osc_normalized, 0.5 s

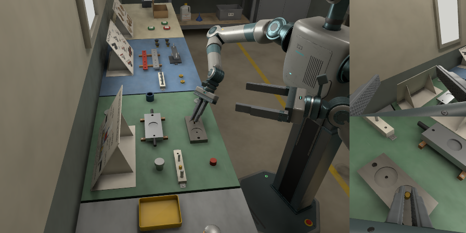R 486 -295 900, 56 20 -80, 34 -94 0, 14. L 585 185 1363, 66 -74 -7, -75 -66 -5, 128. Base. Camera 1071 744 1829, -33 -72 -61, -91 41 0

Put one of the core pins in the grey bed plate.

[0.003, 0.002, -0.061, 0.000, 0.000, 0.000, 1.00, 0.000, 0.000, 0.000, 0.000, 0.000, 0.000, -1.00, 0.000, 0.000, 0.000]
